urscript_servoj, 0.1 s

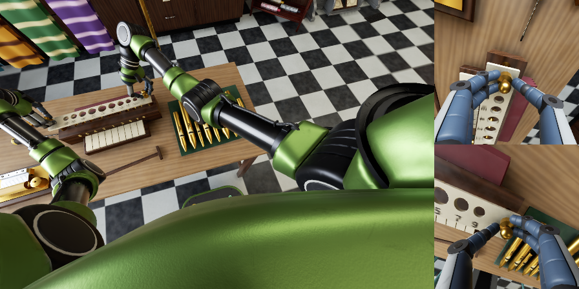R joints -28 58 42 41 -101 93, 646 163 147, 0 0 -100, 55 -83 0, 17, tips 0 -19 144, 12 14 146, -12 15 146. L joints 35 36 84 14 -82 162, 621 561 146, 0 -1 -100, 97 23 0, 17, tips 0 17 144, 12 -19 147, -12 -17 145. Torso joints 551. Base. Head -16 68. Camera 90 -12 751, 35 -10 -93, -28 -96 0
servoj([-0.4945, 1.0169, 0.7368, 0.7078, -1.7674, 1.6175]) # right
rq_move(221) # right
set_thumb([0.000, -0.019, 0.144]) # right
set_index([0.012, 0.014, 0.146]) # right
set_middle([-0.012, 0.015, 0.146]) # right
servoj([0.6049, 0.6362, 1.4590, 0.2464, -1.4348, 2.8191]) # left
rq_move(220) # left
set_thumb([0.000, 0.017, 0.144]) # left
set_index([0.012, -0.019, 0.147]) # left
set_middle([-0.012, -0.017, 0.145]) # left
set_torso([0.551])
set_base([0.000, 0.000, 0.0000])
set_head([-0.2795, 1.1896])

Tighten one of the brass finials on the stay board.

servoj([-0.5003, 0.8808, 1.0044, 0.6365, -1.5801, 2.0599]) # right
rq_move(253) # right
set_thumb([0.000, -0.011, 0.141]) # right
set_index([0.012, 0.005, 0.143]) # right
set_middle([-0.012, 0.008, 0.143]) # right
servoj([0.6469, 0.6839, 1.3745, 0.5227, -1.5698, 2.3895]) # left
rq_move(253) # left
set_thumb([0.000, 0.007, 0.140]) # left
set_index([0.012, -0.009, 0.143]) # left
set_middle([-0.012, -0.009, 0.143]) # left
set_base([0.000, 0.000, -0.0001])
